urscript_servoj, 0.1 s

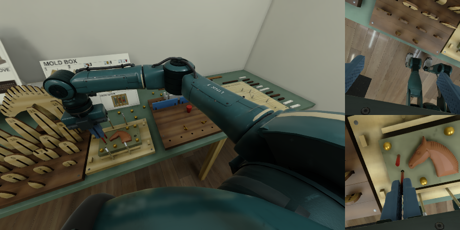R joints 92 3 -91 73 92 -90 82, 478 53 82, 0 0 -100, -19 -98 0, 4. L joints -25 135 37 90 130 -93 25, 438 325 298, 0 0 -100, 0 -100 0, 110. Torso joints 374. Base. Head -31 43. Camera 100 -43 437, 62 -38 -68, -52 -85 0
servoj([1.6109, 0.0451, -1.5898, 1.2805, 1.6125, -1.5671, 1.4267]) # right
rq_move(245) # right
servoj([-0.4349, 2.3610, 0.6436, 1.5717, 2.2713, -1.6158, 0.4424]) # left
rq_move(0) # left
set_torso([0.374])
set_base([0.000, 0.000, 0.0000])
set_head([-0.5495, 0.7503])

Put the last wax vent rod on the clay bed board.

servoj([1.6091, 0.0448, -1.5902, 1.2802, 1.6109, -1.5663, 1.4265]) # right
rq_move(254) # right
set_head([-0.5477, 0.7499])
